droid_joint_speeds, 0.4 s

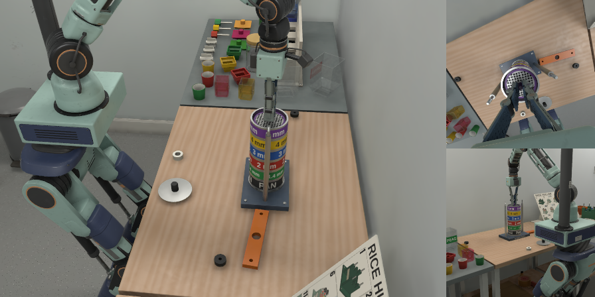R joints -29 36 -48 91 29 66 -19, 552 -42 260, 0 0 -100, -12 -99 0, 11. Torso joints 354. Base. Camera 568 -1011 934, -11 76 -64, 99 12 -2

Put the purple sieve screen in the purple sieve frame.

[-0.01, 0.09, -0.02, 0.05, 0.10, -0.08, -0.07, 0.83, 0.001, 0.000, 0.000, 0.000]
